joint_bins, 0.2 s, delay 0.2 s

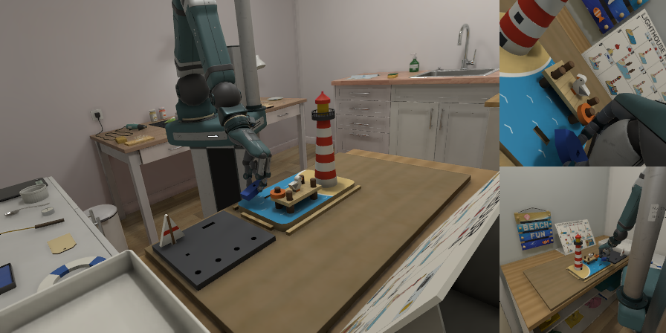R joints -46 21 136 -15 -20, 368 326 941, 19 -10 -98, 47 89 0, 13, tips 15 26 124, 16 65 125, 6 43 67. Torso joints 670. Base. Camera 1003 603 1239, -86 -39 -34, -37 92 -12

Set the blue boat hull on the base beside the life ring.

127 128 128 128 130 0 128 128 128 128 128 128 128 128 128 128 128 128 128
